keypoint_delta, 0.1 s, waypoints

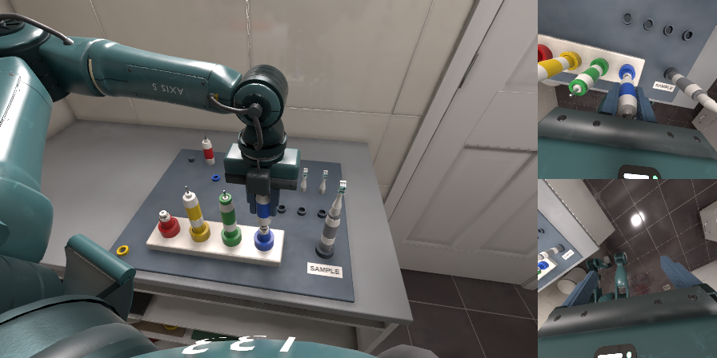R 413 143 107, 0 100 0, 88 0 -48, 110. L -9 338 298, 0 100 1, 99 0 -16, 26. Base. Head 29 42. Camera 484, 0 67 74, 100 0 0

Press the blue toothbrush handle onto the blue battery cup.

R500500500 L500516503477500501527501493 B500500500 E495500
